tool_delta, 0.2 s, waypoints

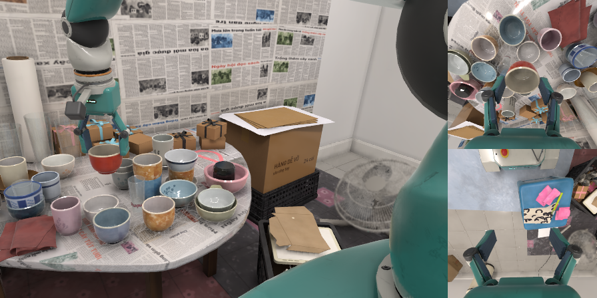R 564 137 237, 0 100 0, -59 0 80, 96. L -228 249 577, 0 99 13, -100 0 3, 64. Camera 803, 2 38 92, 100 -5 0

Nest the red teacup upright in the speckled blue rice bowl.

R500500500 L480463496498500483491
